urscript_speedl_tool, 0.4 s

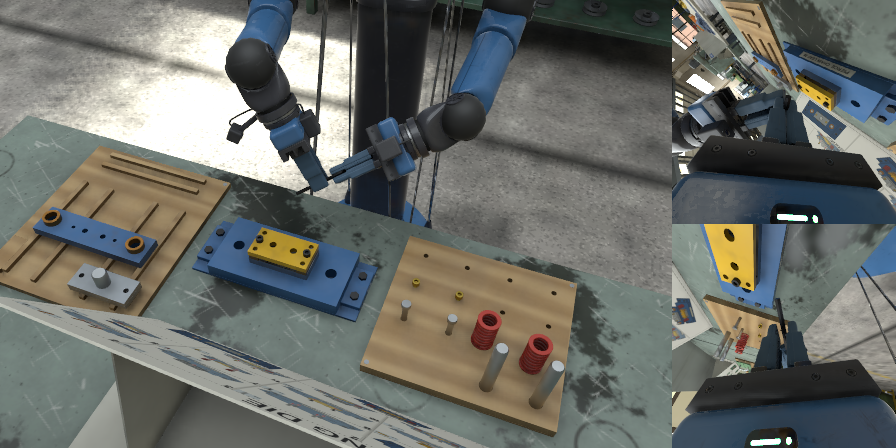R -24 717 724, 45 86 -25, -3 30 95, 14. L 12 711 732, -89 42 -16, 41 60 -69, 5. Base. Camera 842, 1 75 66, 100 -1 0

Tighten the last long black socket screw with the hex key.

speedl(in_tool([0.000, -0.001, -0.034, 0.00, 0.00, 0.00]), a=5) # right
rq_move(195) # right
speedl(in_tool([0.000, 0.000, 0.000, 0.00, 0.00, 0.00]), a=5) # left
rq_move(255) # left
set_base([0.000, 0.000, 0.000])
